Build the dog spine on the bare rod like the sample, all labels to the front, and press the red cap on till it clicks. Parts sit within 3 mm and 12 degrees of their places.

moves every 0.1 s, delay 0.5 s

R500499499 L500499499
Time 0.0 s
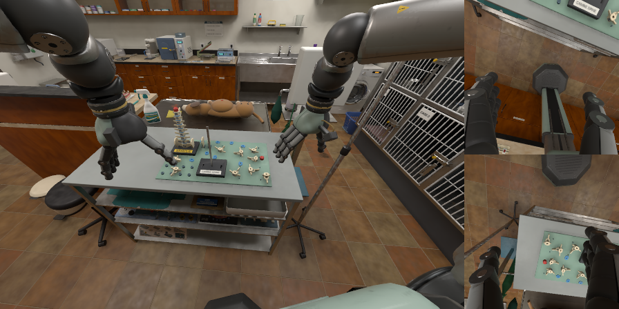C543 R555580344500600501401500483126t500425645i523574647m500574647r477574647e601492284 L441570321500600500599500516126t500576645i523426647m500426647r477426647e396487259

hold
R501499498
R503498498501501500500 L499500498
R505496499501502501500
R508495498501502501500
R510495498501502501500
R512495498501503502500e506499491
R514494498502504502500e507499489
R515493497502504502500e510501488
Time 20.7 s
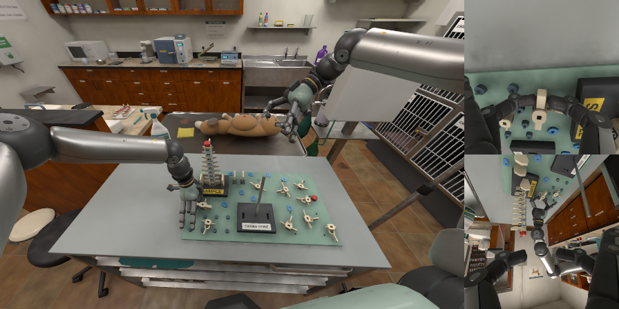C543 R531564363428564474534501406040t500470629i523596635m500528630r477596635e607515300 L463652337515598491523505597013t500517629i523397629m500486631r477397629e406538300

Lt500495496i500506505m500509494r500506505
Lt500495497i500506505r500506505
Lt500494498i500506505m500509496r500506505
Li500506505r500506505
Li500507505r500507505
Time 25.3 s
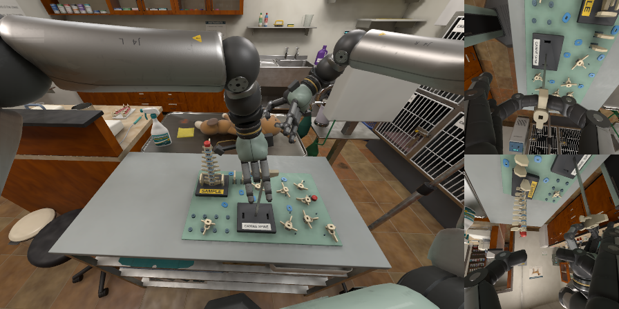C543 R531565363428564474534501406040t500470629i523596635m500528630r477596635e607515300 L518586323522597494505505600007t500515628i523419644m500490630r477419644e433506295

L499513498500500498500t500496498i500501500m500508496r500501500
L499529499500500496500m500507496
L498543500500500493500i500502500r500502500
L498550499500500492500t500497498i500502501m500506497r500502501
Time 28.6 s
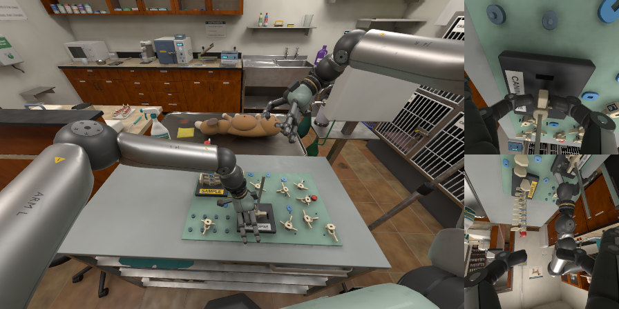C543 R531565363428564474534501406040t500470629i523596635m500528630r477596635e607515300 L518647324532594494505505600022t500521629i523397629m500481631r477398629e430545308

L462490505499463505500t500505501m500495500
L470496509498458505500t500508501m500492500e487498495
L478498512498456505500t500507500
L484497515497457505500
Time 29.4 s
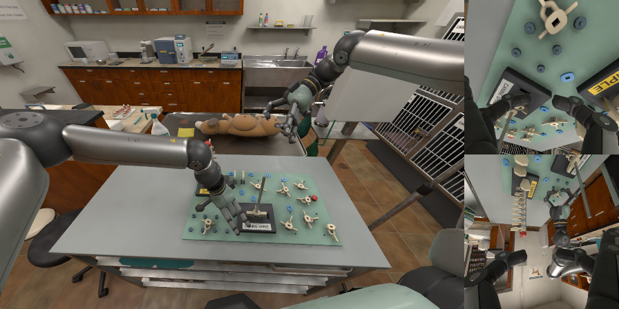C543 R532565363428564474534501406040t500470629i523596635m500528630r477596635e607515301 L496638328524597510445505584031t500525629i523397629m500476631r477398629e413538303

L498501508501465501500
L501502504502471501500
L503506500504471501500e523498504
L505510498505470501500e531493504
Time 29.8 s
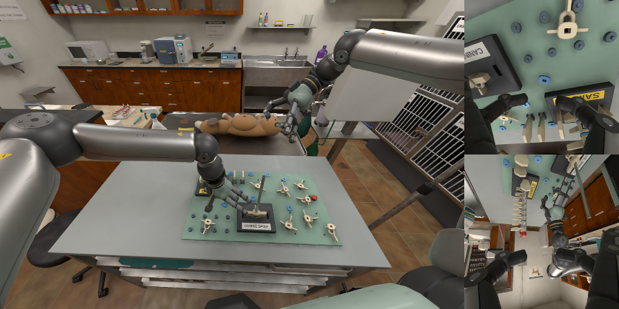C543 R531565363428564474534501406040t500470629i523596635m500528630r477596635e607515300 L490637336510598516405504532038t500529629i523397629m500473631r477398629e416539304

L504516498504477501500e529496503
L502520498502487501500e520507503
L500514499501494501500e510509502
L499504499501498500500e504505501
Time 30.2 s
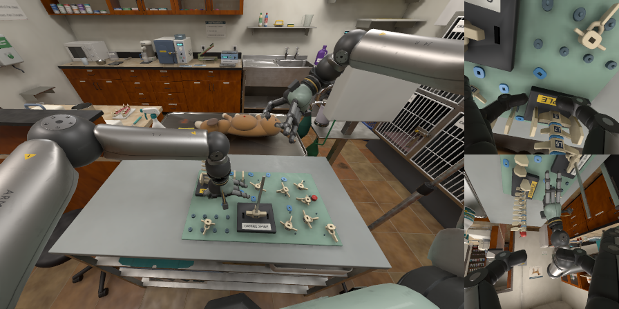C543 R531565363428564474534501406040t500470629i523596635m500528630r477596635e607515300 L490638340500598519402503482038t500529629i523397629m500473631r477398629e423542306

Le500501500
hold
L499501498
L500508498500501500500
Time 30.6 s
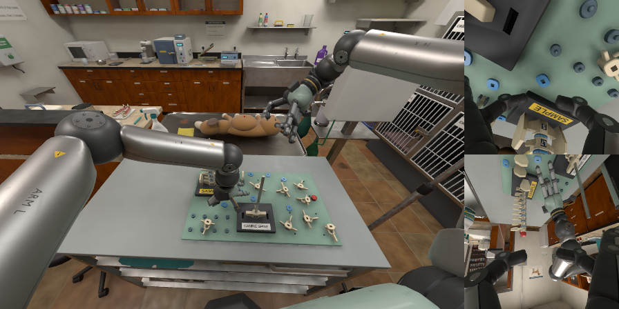C543 R531565363428564474534501406040t500470629i523596635m500528630r477596635e606515301 L491646339492597523411503454038t500529629i523397629m500473631r477398629e433541308

L500516497
L499519498
L499516498t500496500m500502500
L499509498t500493500m500505500
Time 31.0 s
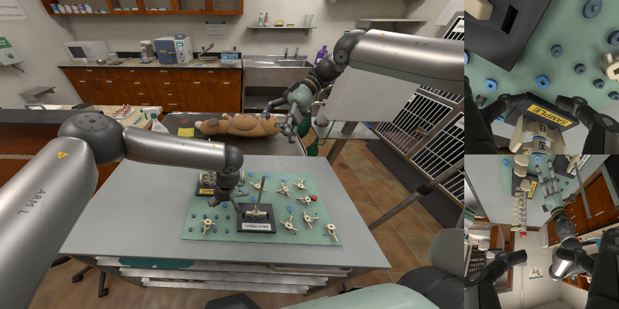C543 R531565363428564474535501406040t500470629i523596635m500528630r477596635e607515300 L491646339492597523412503453038t500529629i523397629m500473631r477398629e435541308

hold
L499499499t500496500m500505500
Lt500498500m500505500
Lt500499500m500505500
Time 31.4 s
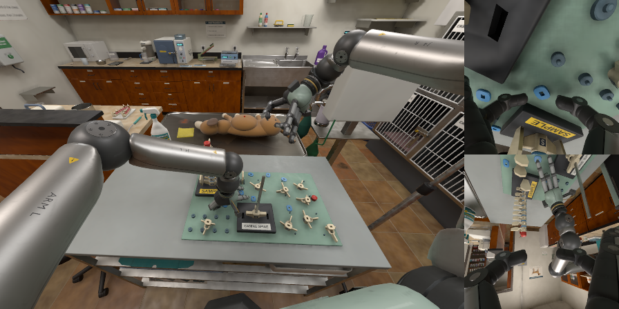C543 R531565363428564474534501406040t500470629i523596635m500528630r477596635e606515300 L491653339491597523411503454038t500529629i523397629m500473631r477398629e435546308

Lt500498500m500505500
Lt500497500m500505500
Lt500496500m500505500
Lt500496500m500505500
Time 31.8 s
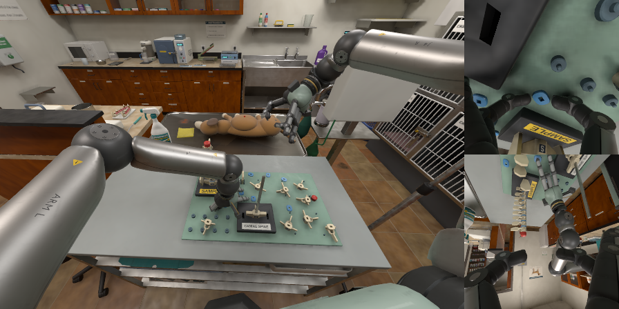C543 R531565363428564474534501406040t500470629i523596635m500528630r477596635e607515301 L491655339492597523411503454027t500523629i523397629m500478631r477398629e436547308

Lt500500499m500501499
Lt500499498i500503502m500504497r500502502
Lt500498498i500506505m500505497r500504504
Lt500497499i500506505m500506498r500506505
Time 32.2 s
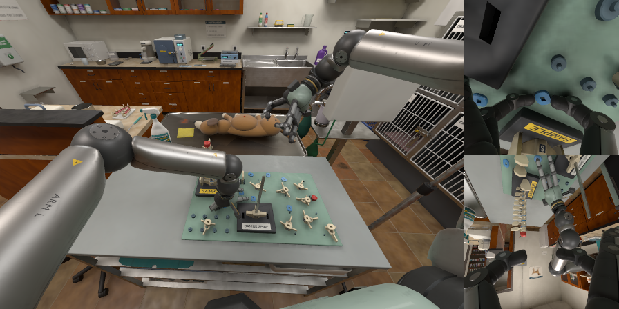C543 R531565363428564474534501406040t500470629i523596635m500528630r477596635e607515300 L491654339492597523411503454020t500521629i523397629m500484631r477398629e435547308

Lt500497499i500506505r500506505
Lt500496499i500506505r500506505
Li500506505r500506505
L498498499i500506505r500507505
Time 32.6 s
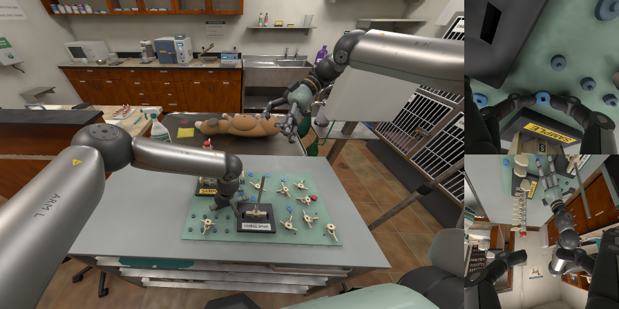C543 R531565363428564474534501406040t500470629i523596635m500528630r477596635e606515301 L491654339492597523411503454017t500521629i523399630m500486630r477398630e435547308

L498485499500501500500
L497470498500504500500i500506505
L491456495500514500500i500506504r500504502e481466494
L484448492500526501500t500498498i500503502m500503498
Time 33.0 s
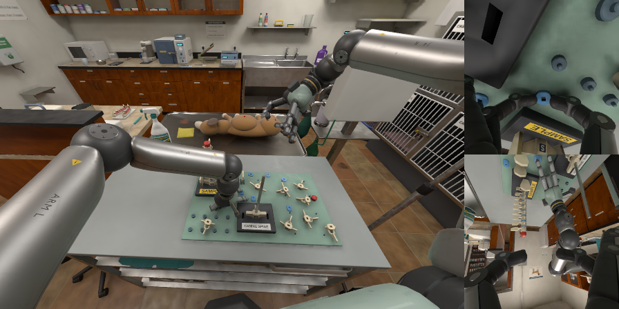C543 R531565363428564474534501406040t500470629i523596635m500528630r477596635e606515301 L491654339492597523411504454016t500520629i523401632m500486631r477405635e435547308

L483447489500535500500t500498499i500499499r500501501
L487450486500541500500i500499499r500499499
L500453482500543500500m500504498e472468481
L514455479499544500500t500496499i500502501m500505498e485470483
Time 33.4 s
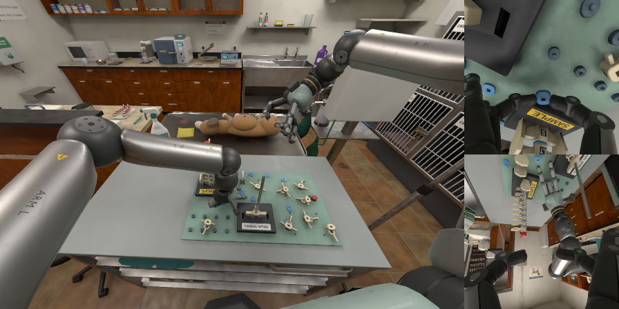C543 R531565363428564474535500406040t500470629i523596635m500528630r477596635e606515300 L491646338494597524409504459016t500520629i523407637m500486631r477411640e433543307

L526457476499544500500t500496498i500504502m500506497r500502501e497474487
L533459474500544500500i500505503m500506498r500503502e506477491
L537459475500544500500i500506503r500504502e514478493
L539459479500544500500i500505503r500503502e520478494
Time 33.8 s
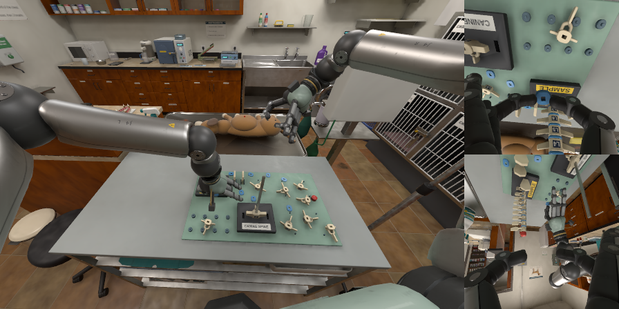C543 R531565363428564474534501406040t500470629i523596635m500528630r477596635e607515301 L485623334507597524401503513016t500520629i523408638m500486631r477413641e416526301

L540458486499545500500e528478495
L539458494499544500500e534479495
L536463504500540500500e540482495
L532471510500535500500e543485495
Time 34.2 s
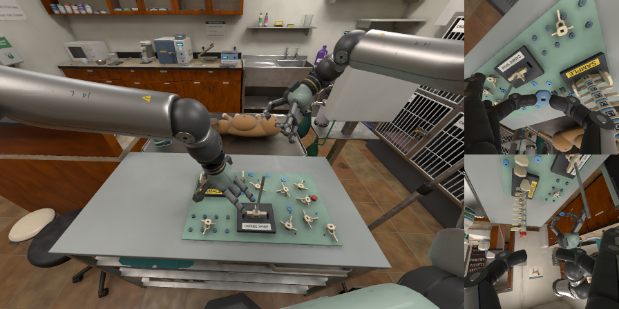C543 R532565364428564474534501406040t500470629i523596635m500528630r477596635e607515301 L497605323520597515431503572016t500520629i523413640m500486631r477414641e413513295

L522488508500525499500e534494498
L512503504500515499500
L503506501m500505497
Lt500497499i500498499m500504498r500498499
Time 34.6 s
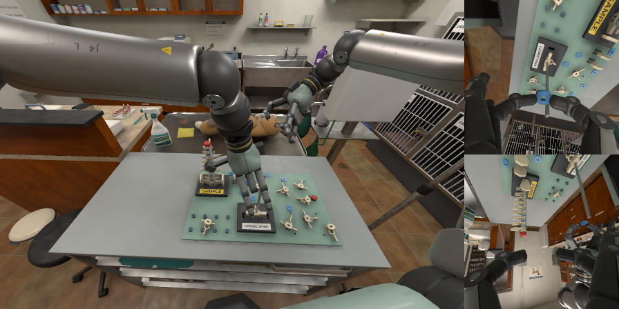C543 R531565364428564474535501406040t500470629i523596635m500528630r477596635e607515301 L515586319524597499490503599016t500520629i523417643m500486631r477417643e425503292

Li500496497r500496497
Li500495497r500495497
Li500495497r500495497
L499500500501499501500
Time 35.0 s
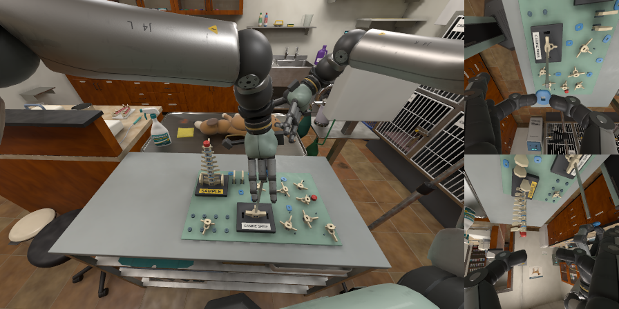C543 R531565364428564474534501406040t500470629i523596635m500528630r477596635e606515301 L523582322523597491523504597016t500520629i523417643m500486631r477417643e438499290

L498501501502498502500
L497502501502497502500
L497504501502497501500i500498499r500498499
L497506500
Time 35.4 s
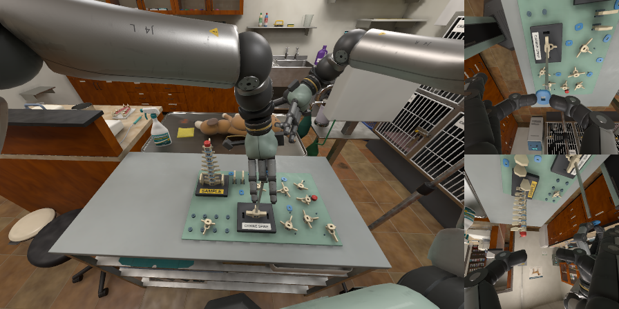C543 R531565363428564474534501406040t500470629i523596635m500528630r477596635e606515301 L524583322523597491523503597016t500520629i523413640m500486631r477413640e439499291

L498507499
L499507499
L500507498
L499504498
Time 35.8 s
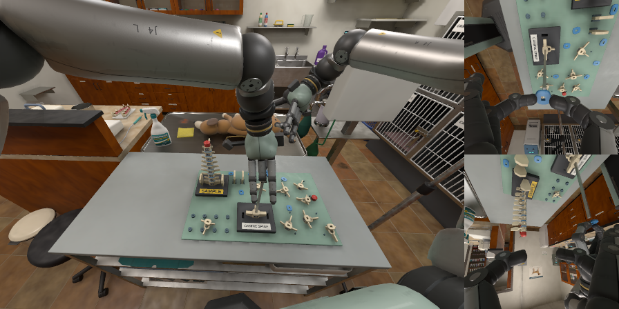C543 R531565364428564474534501406040t500470629i523596635m500528630r477596635e606515301 L523584323521598494520501598016t500520629i523411639m500486631r477411639e440499290

hold
hold
hold
hold
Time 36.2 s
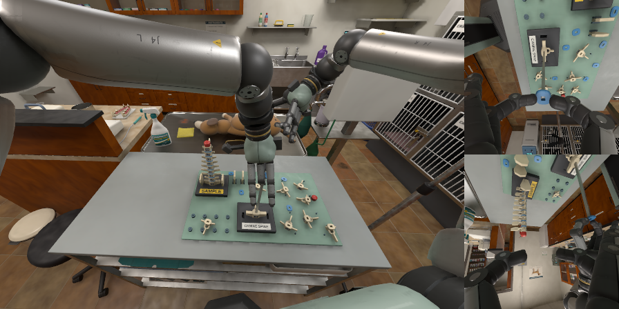C543 R531565363428564474534501406040t500470629i523596635m500528630r477596635e606515301 L523587323521598495519501598016t500520629i523409638m500486631r477409638e440500291

L499499499
hold
L499500499500500501500
hold
L499499499500500500500
L499501499500500498500
L498512498499500492500
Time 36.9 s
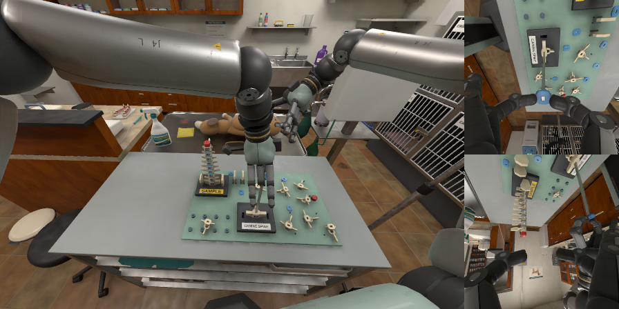C543 R531565363428564474534501406040t500470629i523596635m500528630r477596635e606515301 L523588323521598495519501598016t500520629i523409638m500486631r477409638e439501292

L498524499498500486500
L498534500496500480500
L498540499496500478500
L498545499498500485500
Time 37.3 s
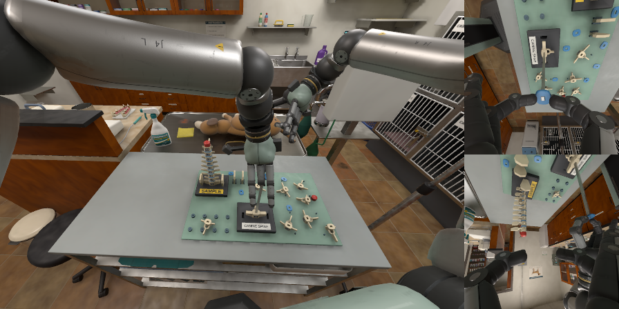C543 R531565364428564474534501406040t500470629i523596635m500528630r477596635e606515301 L523588323520598495519501598016t500520629i523409638m500486631r477409638e440501292

L500546499499500494500e494533511
L502546498e504527510
L501547498e506527509
L499547499
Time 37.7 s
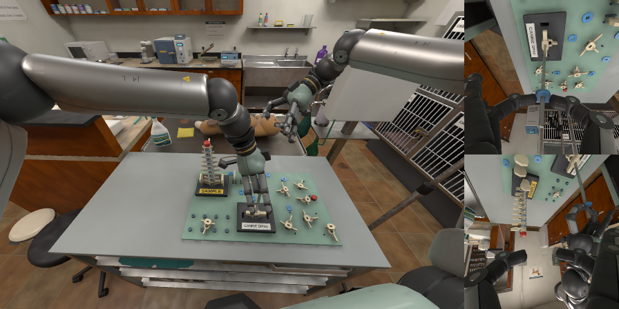C543 R531565364428564474534501406040t500470629i523596635m500528630r477596635e606515301 L523600323542590490519501598016t500520629i523409638m500486631r477409638e427513298

L498544499
L498537499
L499527499t500499499m500504498
L499514499m500501500
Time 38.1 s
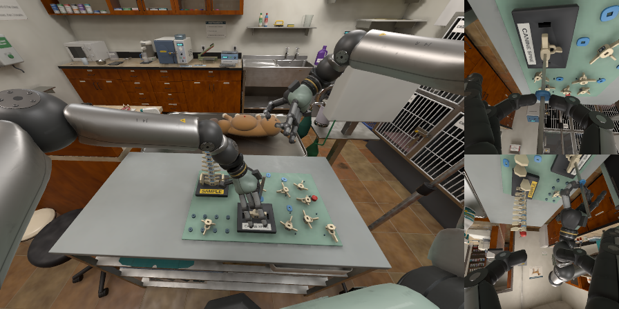C543 R532565363428564474534501406040t500470629i523596635m500528630r477596635e607515301 L524621323550586489519502598016t500520629i523409638m500486631r477409638e420530303

Lt500501500m500499500
hold
Lt500502500m500499500
Lt500503500i500496497m500495500r500496497
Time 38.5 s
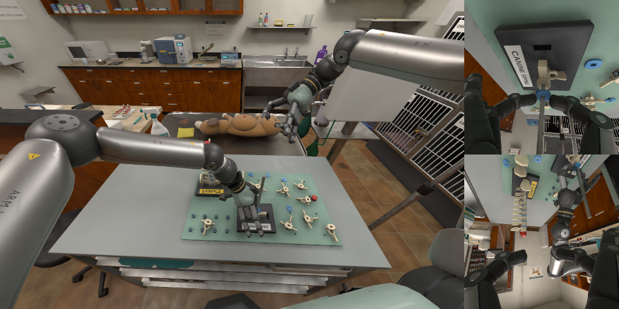C543 R531565363428564474534500406040t500470629i523596635m500528630r477596635e607515300 L523639323550586489519502598016t500520629i523409638m500486631r477409638e423541306

Lt500506500i500493494m500492499r500493494
Lt500509501i500491493m500490499r500491493
Lt500508501i500492494m500491499r500492494
Lt500505500
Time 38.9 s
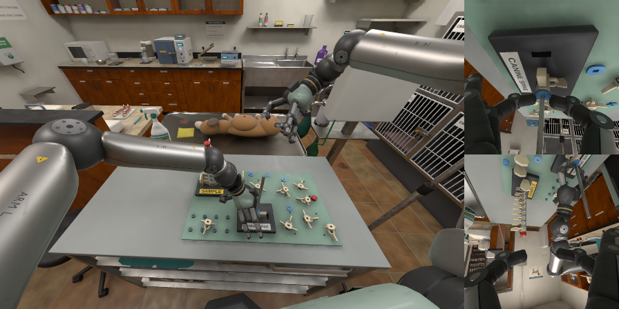C543 R531565363428564474534501406040t500470629i523596635m500528630r477596635e607515300 L523641323550586489519501598017t500520629i523409638m500485632r477409638e423544307

Lt500502499i500497498m500497500r500497498
hold
hold
Li500499499r500499499
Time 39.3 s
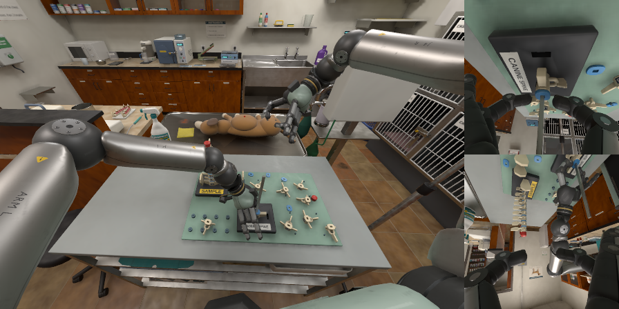C543 R531565363428564474534501406040t500470629i523596635m500528630r477596635e607515300 L523641323550586489519501598031t500526629i523402633m500477631r477402633e423544306

Lr500498498
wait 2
R506512493501496496500 L487488501
R513527488503491491500 L475474501i500498498
R518538483506487488500e483491507 L470459496500500497500e466475487
R522545482508484486500t500499500m500501500e483498511 L472449488499501494500e461473481
R527550485509481484500e480501514 L476443482499502493500
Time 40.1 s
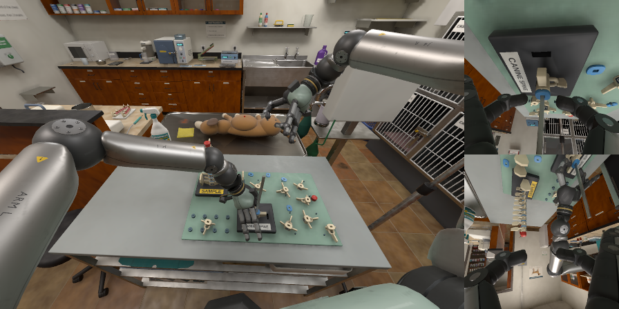C543 R531565363428564474534501406040t500470629i523596635m500528630r477596635e607515300 L523641323550586489519501598038t500529629i523399630m500473631r477399631e423544306

R531550491511478484500e479502516 L481442478499502493500
R533551497513474484500e480502514 L483440476498503492500
R533550502514473486500e487507512 L483441476498503491500
R533549505516473487500e498515510 L482442476498502491500
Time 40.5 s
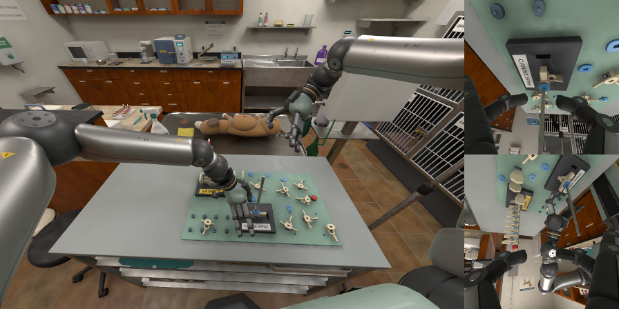C543 R537576359439573469546500411040t500470629i523596635m500528630r477596635e603512301 L515631323551585489519501598038t500529629i523399631m500473631r477399631e413537303

R533548506517472489500e509521506 L482442476498502492500
R535549506517472492500e521529501 L483442476498503492500
R537549505516473494500e528534496 L484444477498503492500
R536547505515476496500e531538492 L488456482498502494500
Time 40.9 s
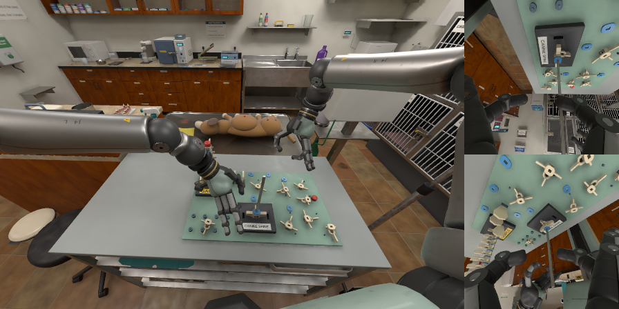C543 R551599356469589467572499431041t500470629i523596635m500529630r477596635e597512306 L506605315560579486522500598038t500529629i523399631m500473631r477399631e396526292

R532546504513480498500e529539490 L492469487498502495500
R522539503508487499500e519531493 L496483493
R511530501504494499500e509524498 L498494498
R502515501e504515500
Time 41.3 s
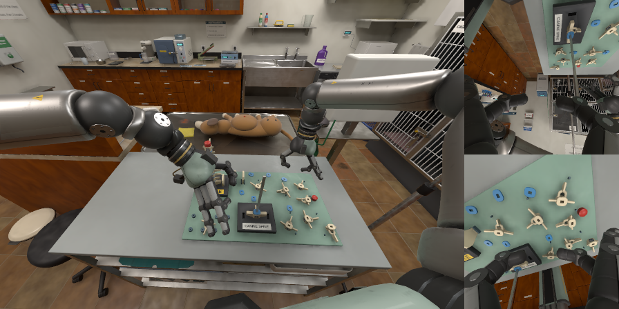C543 R567621359495598482594498467041t500470629i523596635m500529630r477596635e602521308 L499580305569570482525500597038t500529629i523399631m500473631r477399631e381521278

R499504499501500500500e500505501
R499498499501500500500 L499500498
R499498498
hold
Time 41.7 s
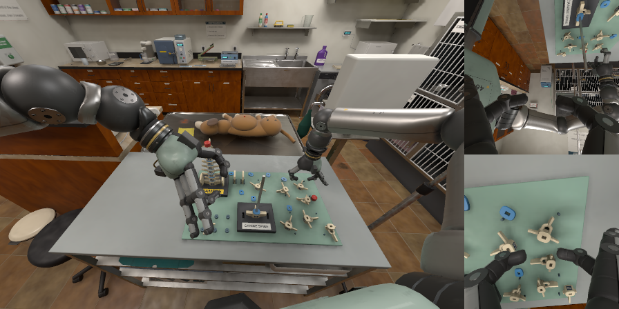C543 R581641361503600498600497496041t500470629i523596635m500529630r477596635e613536305 L494565299574565479527500596038t500529629i523399631m500473631r477399631e374520270

hold
hold
L500500499
L500500499
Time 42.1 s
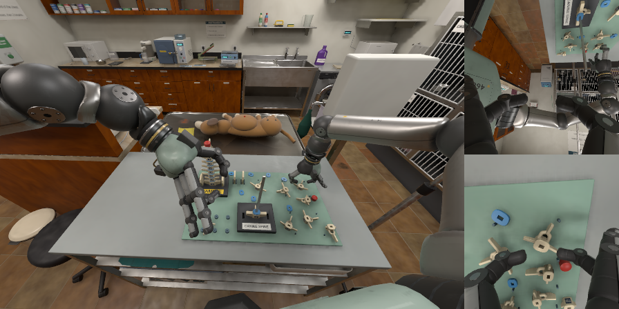C543 R582645361504600500600496497041t500470629i523596635m500529630r477596635e614540304 L495565299574564479527500596038t500529629i523399631m500473631r477399631e374520270

hold
hold
R500507497
R500516496e500512502
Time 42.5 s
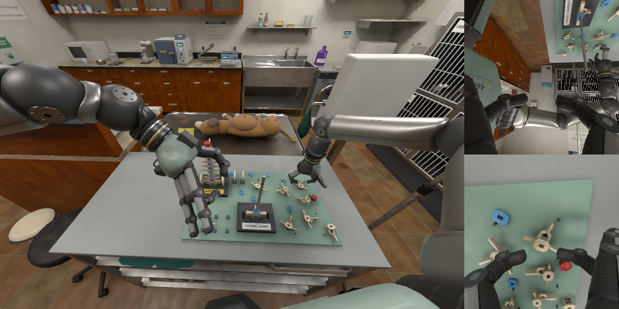C543 R582645361504600500600497497041t500470629i523596635m500529630r477596635e614540304 L495565300574564479527500596038t500529629i523399631m500473631r477399631e374520270

R500518497e501517502
R500516498t500503500i500507494m500499500r500507494
R500509499t500506500m500495500
Rt500510500m500492500
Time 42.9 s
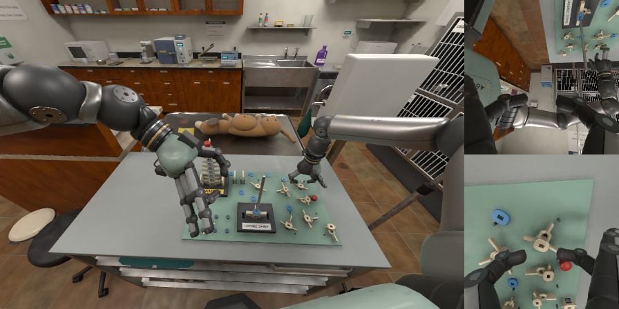C543 R582645361503600500600497497041t500470629i523596635m500529630r477596635e615540304 L495565300574564479527500596038t500529629i523399631m500473631r477399631e374521270

Rt500511500m500489500
Rt500500499i500502498m500499499r500502498
Rt500500498i500499500m500497498r500499500
Rt500501497i500496503m500494496r500496503
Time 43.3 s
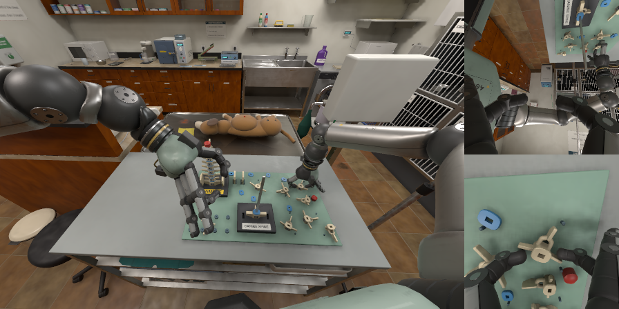C543 R582653360504600500600496497040t500470629i523597634m500528630r477597634e615546304 L495566300574564479527500596038t500529629i523399631m500473631r477399631e374521270

Rt500503498i500494505r500494505
Rt500504499i500494504m500493498r500494504
Rt500505499i500496503r500496503
Ri500497502r500497502
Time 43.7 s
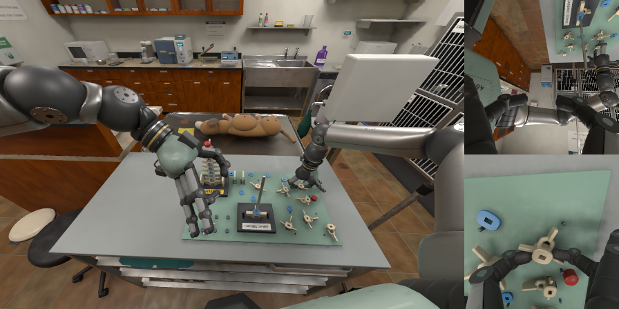C543 R582653361503600500600497497027t500477629i523601631m500522631r477601631e615546305 L495566300574564479527500596038t500529629i523399631m500473631r477399631e374521270

Ri500495503m500493498r500495503
Ri500496502m500492497r500496502
Ri500496502r500496502
Rt500505499i500495503r500496502
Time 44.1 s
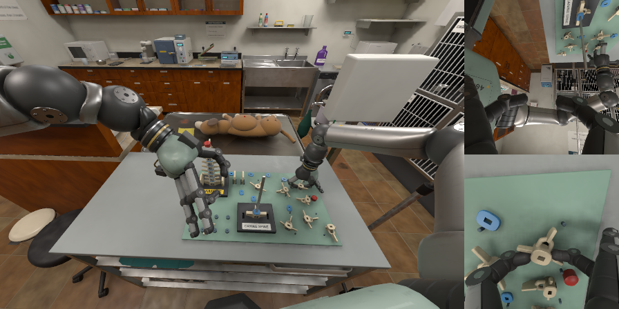C543 R582653360503600500600497497026t500477628i523592638m500520629r477592638e615546305 L495566300574564479527500596038t500529629i523399631m500473631r477399631e374521270

Ri500494503r500494503
hold
Rm500491496r500494503
Ri500495503r500494503
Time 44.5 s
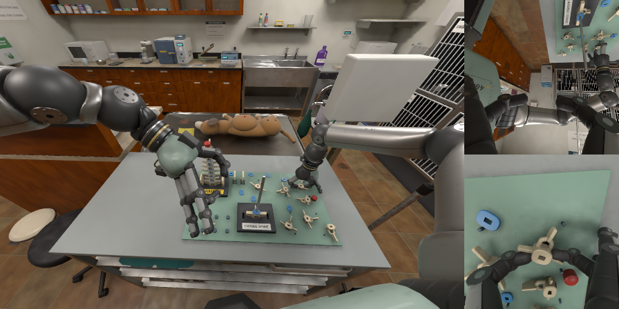C543 R582653360504600500600496497025t500478628i523588640m500521630r477587641e615546305 L495566300574564479527500596038t500529629i523399631m500473631r477399631e374521270

hold
hold
R497484499500499501500 L498498499
R494467498499499501500i500497501r500495502 L497497499
R483456495497497500500 L497497498
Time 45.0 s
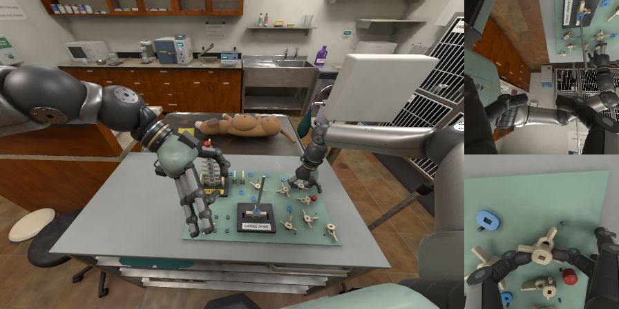C543 R582653361504600500600496497025t500478629i523584642m500521630r477584642e615546305 L495566300574564479527500596038t500529629i523399631m500473631r477399631e374521270

R470452492494493500500
R462452488494491500500i500498501e477469512
R459452484496490499500e475461509
R461452479498490499500e481460501
R464452476501490500500e485459494
